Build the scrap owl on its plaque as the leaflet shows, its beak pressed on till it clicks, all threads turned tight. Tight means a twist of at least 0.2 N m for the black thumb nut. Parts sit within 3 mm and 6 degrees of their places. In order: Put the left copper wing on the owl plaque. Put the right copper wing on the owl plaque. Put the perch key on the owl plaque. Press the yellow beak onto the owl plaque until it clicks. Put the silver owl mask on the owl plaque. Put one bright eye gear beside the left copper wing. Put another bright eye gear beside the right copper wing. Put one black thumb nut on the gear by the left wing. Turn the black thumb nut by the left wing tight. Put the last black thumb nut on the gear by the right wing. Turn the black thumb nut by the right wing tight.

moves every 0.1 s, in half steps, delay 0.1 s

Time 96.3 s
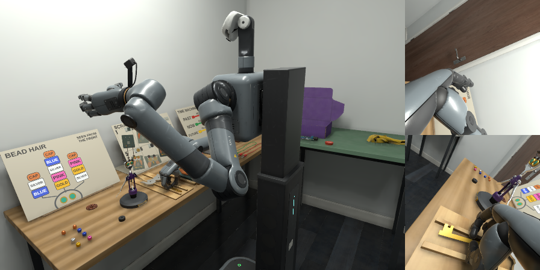C515 R459637520497600494422494438000t517537607i525555607m506544570r487540562e551586592 L424516447459491591587467536096t517513622i529394623m506393625r482393621e519584422

hold
Rm500500497r500500497
hold
Rm500500497r500501498
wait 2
R501502502m500501498r500501499
R501500502
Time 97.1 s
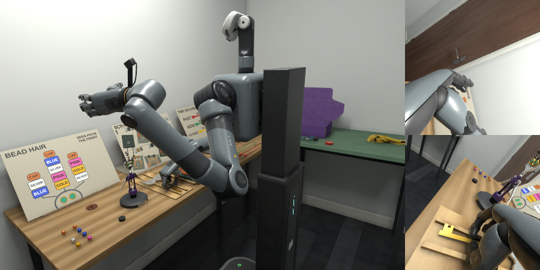C515 R460637520497600495422494438000t517537607i525555607m506544564r487541558e551586592 L424516447459491591587467536096t517513622i529394623m506393625r482393621e519584422

R499498502
R499494502
R500490500
R500488500
R500488500
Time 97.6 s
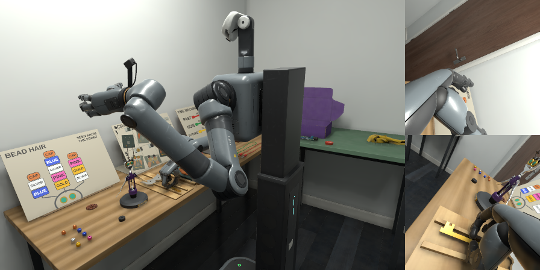C515 R459636520497600495422494438000t517537608i525554607m506545563r487542557e551586592 L424516448459491591587466536096t517513622i529394623m506393625r482393621e519584422

R500488500
R500492500
hold
hold
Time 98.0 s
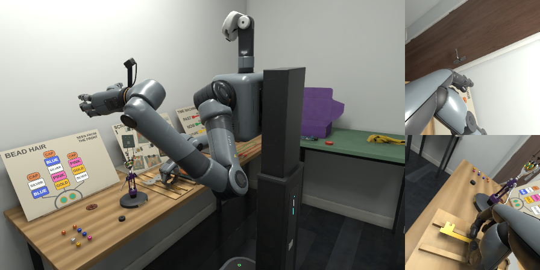C515 R459634520497600495422494438000t517537608i525554607m506545563r487542557e551586593 L424516448459491591587467536096t517513622i529394624m506393625r482393621e519584422

R500476500
R502454501501496502500
R508446506503480503500
R514448512508464506500
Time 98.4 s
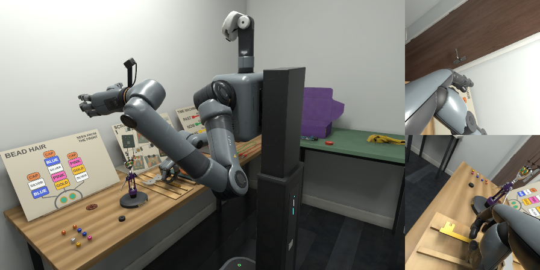C515 R460629521496600495423494437000t517537608i525554607m506545563r487542557e550585594 L424516448459491591587466536096t517513622i529394623m506393625r482393621e519584422

R528454523512454507500
R539464532512448507500
R546476536514446506500
R550486539514446506500
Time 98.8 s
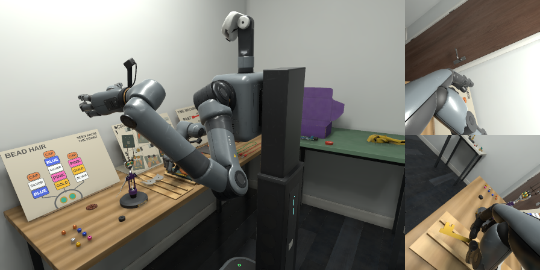C515 R465619525491600501447496415000t517537608i525554607m506545563r487542557e547574606 L423517448459491591587466536096t517513622i529394623m506393625r482393621e519584422

R550492541516446504500
R552496541517446501500t502509494i500496500r500501499
R552500541519448501500t502508496i500497501
R553500543519448501500t501505497i500500502m500500501r500500501
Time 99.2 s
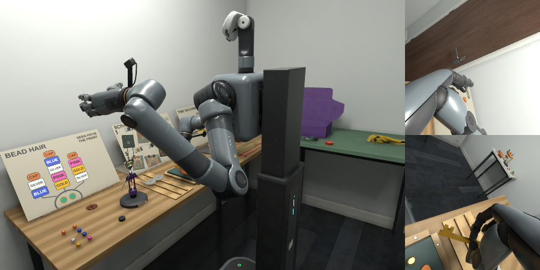C515 R476617534485598509485507401000t517538608i524551604m506545563r487542557e548562616 L424516448459491591587467536096t517513622i529394623m506393625r482393621e519584422

R553502543520446498500t501504498i500501503m500499503r500499503
R552506541522448497500t501505497i500500502m500499504r500499504
R550514539522448496500
R547520538522450496500
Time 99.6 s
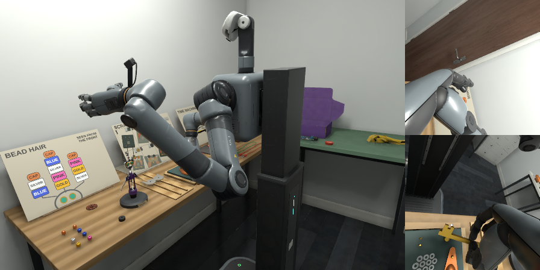C515 R488617543479596517524522405000t517537609i524551606m506544566r487542559e549553621 L424516448459491591587467536096t517513622i529394623m506393625r482393621e519584422

R538528530522454496500t502507496i500498500m500500501
R527536521518462497500
R514542512511478497500t502508495i500497499r500500499
R506544505506492498500t502509495i500496499m500500499
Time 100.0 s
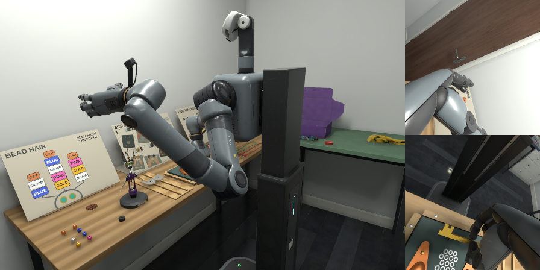C515 R496623550474594523554534423000t517537609i524551606m506544568r487542560e548550621 L424516448459491591587467536096t517513622i529394623m506393625r482393621e519584422

R502528499
Rt502510494i500496499m500501498r500500498
Rt502508496i500498501
Rt501506497i500500502m500500501r500500501
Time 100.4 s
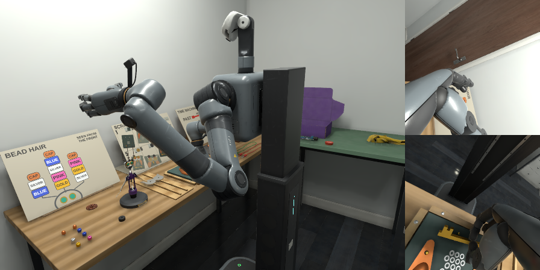C515 R496630551474593524557535426000t517537609i524550605m506544566r487542559e547553620 L424516448459491591587466536096t517513622i529394623m506393625r482393621e519584422

R502500499
R504504501503508497500
R508510500505514496500t501508495i500499500m500500502r500499502
R506512498504510499500
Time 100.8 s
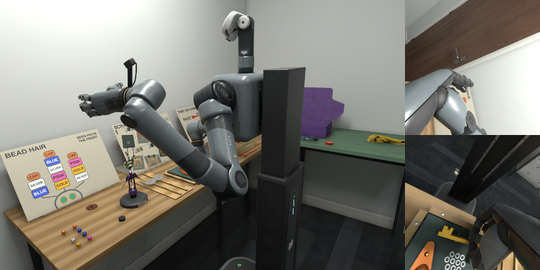C515 R497630551475593526556536425000t517537610i524550606m506544567r487542560e547553620 L424516448459491591587467536096t517513622i529394623m506393625r482393621e519584422

R502510499t502509495i500497500
Rt502509495i500497500m500500499r500501499
hold
Rt502507496i500499501
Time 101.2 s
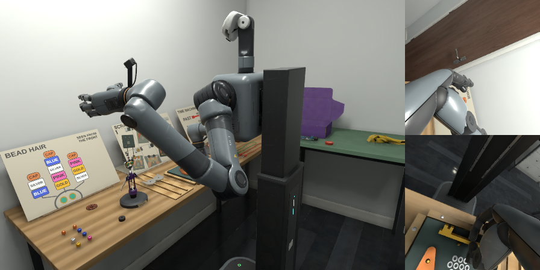C515 R498632551477593528553536423000t516537610i524550606m506544569r487541561e547554619 L424516448459491591587467536096t517513622i529394623m506393625r482393621e519584422

Rm500500501r500500501
hold
R499500498502494501500
R499502496502490501500
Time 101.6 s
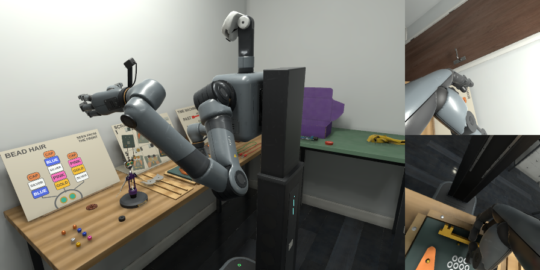C515 R498632551477593528553536423000t516537610i524550607m506544568r487542561e547554619 L424516448459491591587467536096t517513622i529394623m506393625r482393621e519584422

R499504498500492500500t502509495i500498500
R502506499
R500500500500500500500
R502498499
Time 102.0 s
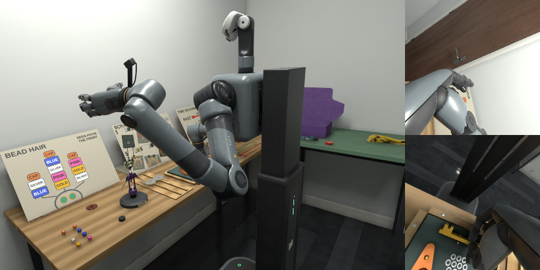C515 R497632550475593528556537426000t516537610i524549606m506544569r487542561e546554619 L424516448459491591587467536096t517513622i529394623m506393625r482393621e519584422

hold
hold
R500500500
Rt502510494i500497499m500500499r500500499
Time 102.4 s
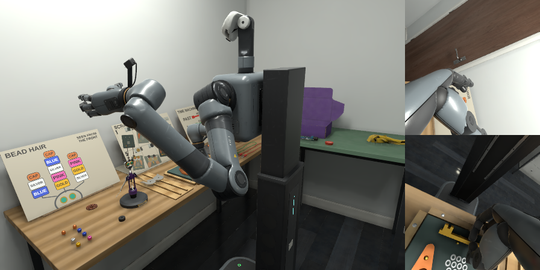C515 R497632550475593528556538426000t516537610i524549606m506544569r487542561e546554619 L424516448459491591587466536096t517513622i529394623m506393625r482393621e519584422

R500500500502500499500
R500498500509496495500t503511494i500496499m500500498r500500498
R499498498512494490500t502509495i500498500
R501502498
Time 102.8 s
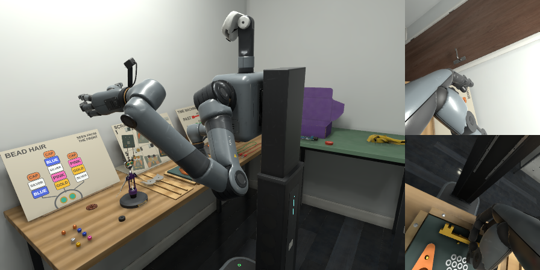C515 R497632550476592530558539428000t516538609i524549606m506544568r487542560e544554618 L424516448459491591587467536096t517513622i529394623m506393625r482393621e519584422

R502506499t502505497i500498499m500500501r500500501
R501506502
R501500502m500500502r500499502
hold
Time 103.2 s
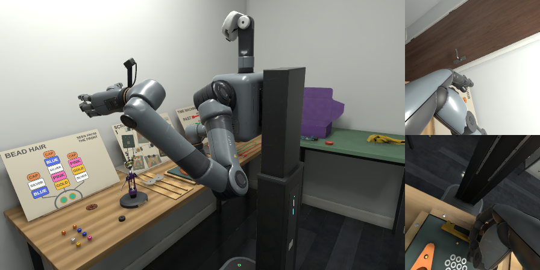C515 R498632550478592532560539430000t516540608i524550607m506544568r487542560e542554617 L424516447459491591587467536096t517513622i529394624m506393625r482393621e519584422

hold
Rt502506497i500497499
Rt502507497
Ri500496498m500500499r500501499
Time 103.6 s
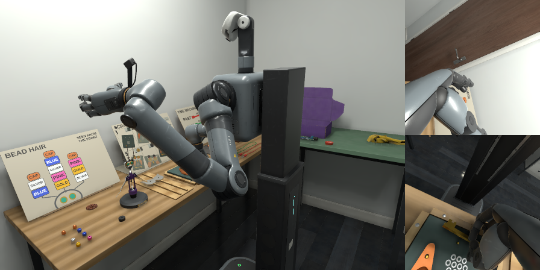C515 R498632550478592532560539430000t516540608i524550607m506544569r487541561e542554617 L424516448459491591587466536096t517513622i529394623m506393625r482393621e519584422

R500498500t502508496
R499496498i499495497m500500498r500501498
R501496498501504502500t502507496
R504498499495512504500t502501498i500501499m500500502r500499502
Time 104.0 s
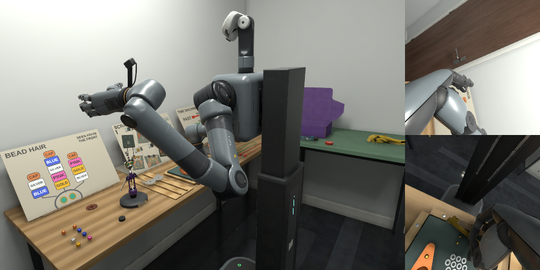C515 R498632550478592533560539430000t516541608i524550608m506544567r487542560e542554617 L424516448459491591587466536096t517513622i529394623m506393625r482393621e519584422

R504500501491518505500t502493500i501508501m500500505r500499505
R505502503490520507500t501489501i501512501m500500506r500499506
R503502503492516507500m500500505r500499505
R502502501495508504500t500495500
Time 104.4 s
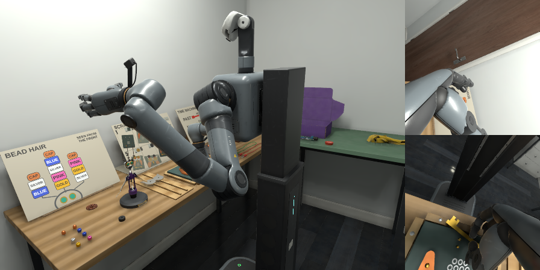C515 R499632550478593530548537420001t517534608i525559608m506544572r487541565e547555619 L424516448459491591587467536096t517513622i529394623m506393625r482393621e519584422

Rm500500502
hold
hold
hold
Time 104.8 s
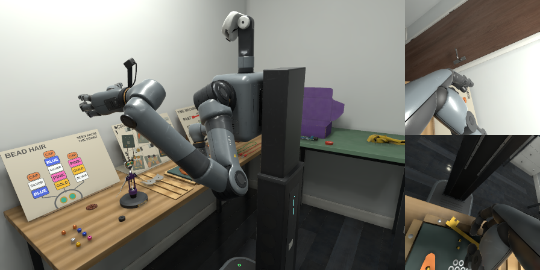C515 R499632550478593529546536419006t517531608i525562609m506544575r487540567e549555620 L424516447459491591587466536096t517513622i529394623m506393625r482393621e519584422

R498500501492508494500
R496500499482516489500
R496500499479518487500
R496500499479516487500
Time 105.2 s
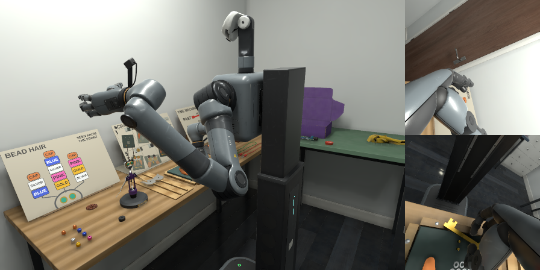C515 R498632550485596522541527413006t517531608i525562609m506544575r487540567e551555620 L424516448459491591587467536096t517513622i529394623m506393625r482393621e519584422

R496502499478516488500
R496502499478518488500
R498502499479518487500
R498502499480516489500
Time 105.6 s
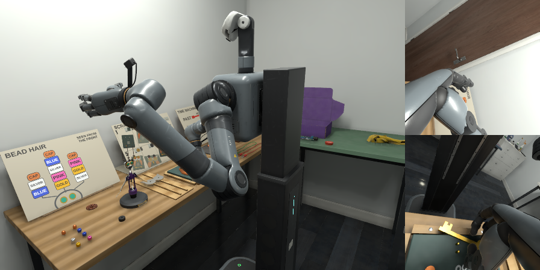C515 R498632549496600507531508405006t517531608i525562609m506544575r487540567e554557621 L424516448459491591587467536096t517513622i529394623m506393625r482393621e519584422

R498504501488510493500
R500506500
hold
hold
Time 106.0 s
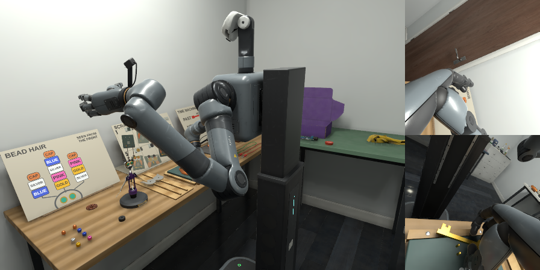C515 R498633549501600500526500403006t517531608i525562609m506544575r487540567e556558620 L424516448459491591587467536096t517513622i529394623m506393625r482393621e519584422

hold
R500500500
R500502500501498502500
R500506500
R499506498
R500506500
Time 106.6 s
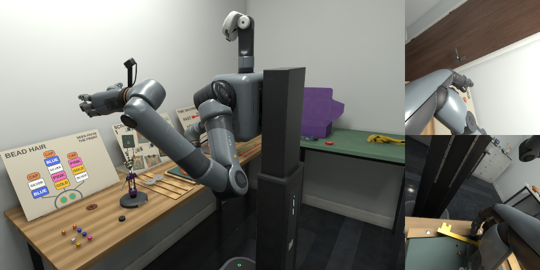C515 R497634549500600500526500404006t517531608i525562609m506544575r487540567e556559620 L424516448459491591587467536096t517513622i529394623m506393625r482393621e519584422

R500506500
R500504500
R500502500
R500504500
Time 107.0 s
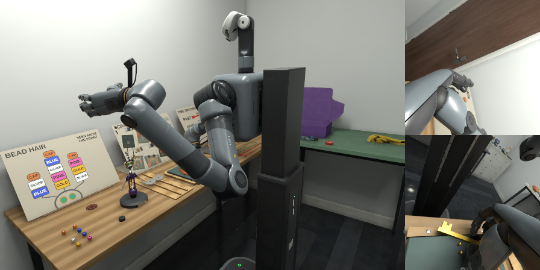C515 R497635548500600500526500404006t517531608i525562609m506544575r487540567e556559620 L424516448459491591587467536096t517513622i529394623m506393625r482393621e519584422

hold
R500500500
hold
Rt500499500
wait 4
Rt500503500i500498500
Rt500505500i500495500
hold
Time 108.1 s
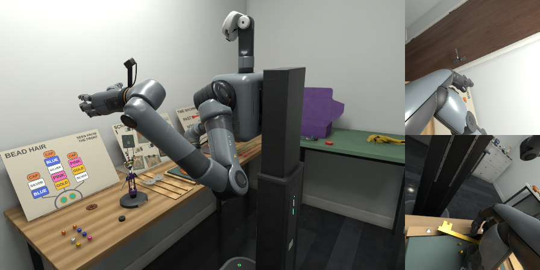C515 R497635548500600500526500404006t517531607i525562609m506544575r487540567e556559620 L424516448459491591587467536096t517513622i529394623m506393625r482393621e519584422

Ri500495500
Rt500502500i500495500
Rt500502500i500495500
Rt500503500i500495500
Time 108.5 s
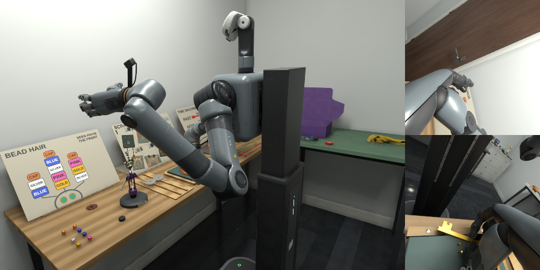C515 R497635548500600500526500404000t518535607i525556609m506544575r487540567e556559620 L424516448459491591587467536096t517513622i529394623m506393625r482393621e519584422

Rt500500499i500499499
R501500502t501503498i500497497m500500498r500501498
Rt501506496i500494495m500500497r500500497
Rt501507497
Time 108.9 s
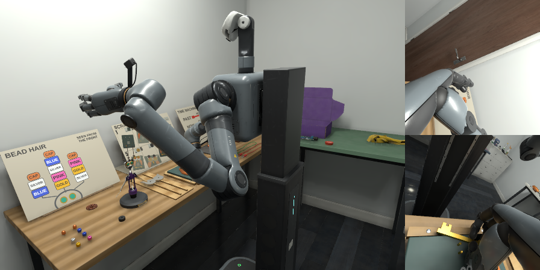C515 R497635548500600500526500404000t517536607i525554608m506544574r487540566e556559620 L424516448459491591587467536096t517513622i529394623m506393625r482393621e519584422

Rt501508497i499492496m500500497r500500497
Rm500500497r500500497
Rm500500497
Rm500500497r500500497
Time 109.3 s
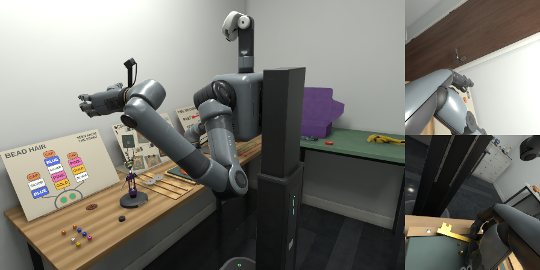C515 R497635548500600500526500404000t517536607i525554609m506544570r487540562e556559620 L424516448459491591587467536096t517513622i529394623m506393625r482393621e519584422

hold
R500500500m500500497r500500497
R502496499
R502494499
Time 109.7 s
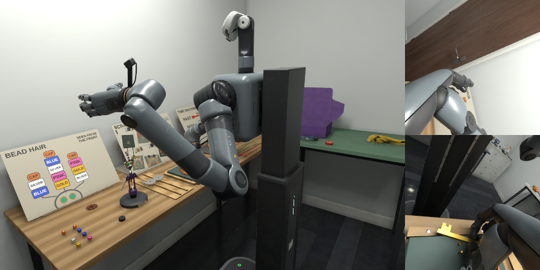C515 R497635548500600500526500404000t517536607i525554609m506544567r487540559e556559620 L424516448459491591587467536096t517513622i529394624m506393625r482393621e519584422

R500492500m500500497r500501499
R500488500
R500488500
R500490500m500501499r500501499
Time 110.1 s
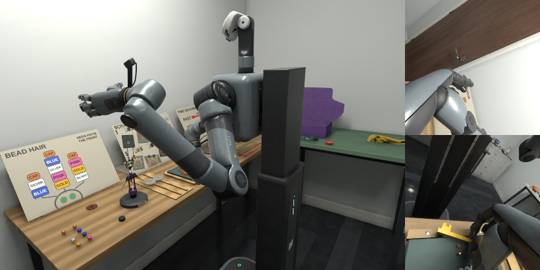C515 R498633548500600500526500404000t517536607i525554609m506544564r487541558e556558620 L424516448459491591587467536096t517513622i529394623m506393625r482393621e519584422

R500492500500498500500
R498496501500488500500
R497500503500476500500
R495500504500472500500
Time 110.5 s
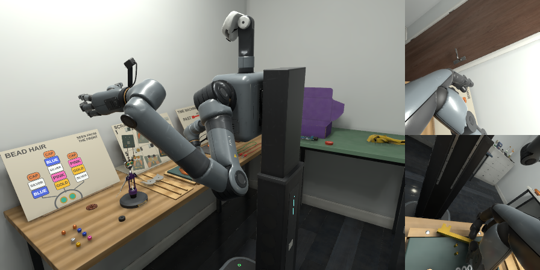C515 R497632549499600500533500405000t517537607i525554609m506545563r487542557e555558620 L424516448459491591587467536096t517513622i529394623m506393625r482393621e519584422

R495500504502472499500
R497500503502472499500
R495500506502474499500
R495500506500482500500t502509496i499491495r500501500
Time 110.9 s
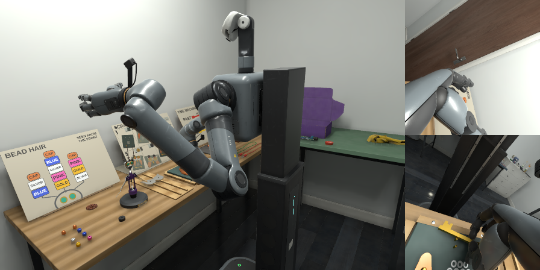C515 R497632549500600501552501415000t517536607i525554609m506545563r487542557e549558619 L424516447459491591587467536096t517513622i529394624m506393625r482393621e519584422

hold
hold
hold
R496502507502508499500
